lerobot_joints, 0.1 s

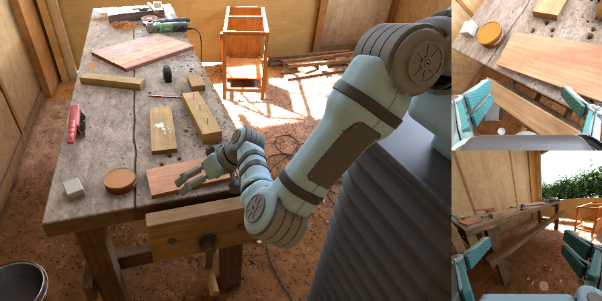R joints -15 34 67 -32 59 -121, 355 -296 872, 76 64 -7, 63 -77 -11, 120. L joints -15 35 109 1 -71 40, 341 455 840, 43 45 -79, 46 -86 -24, 119. Torso joints 411. Camera -324 556 1449, 77 -21 -60, -26 -97 0
{"right_j1.pos": -15.3, "right_j2.pos": 34.1, "right_j3.pos": 66.9, "right_j4.pos": -32.0, "right_j5.pos": 59.3, "right_j6.pos": -121.1, "right_grip.pos": 100, "left_j1.pos": -14.9, "left_j2.pos": 35.5, "left_j3.pos": 108.9, "left_j4.pos": 0.8, "left_j5.pos": -71.1, "left_j6.pos": 40.1, "left_grip.pos": 99, "t1.pos": 411.4}

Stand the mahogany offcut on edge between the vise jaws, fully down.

{"right_j1.pos": -15.2, "right_j2.pos": 34.1, "right_j3.pos": 66.8, "right_j4.pos": -32.0, "right_j5.pos": 59.4, "right_j6.pos": -121.1, "right_grip.pos": 100, "left_j1.pos": -5.0, "left_j2.pos": 32.2, "left_j3.pos": 98.0, "left_j4.pos": 1.9, "left_j5.pos": -65.8, "left_j6.pos": 38.9, "left_grip.pos": 100, "t1.pos": 411.4}
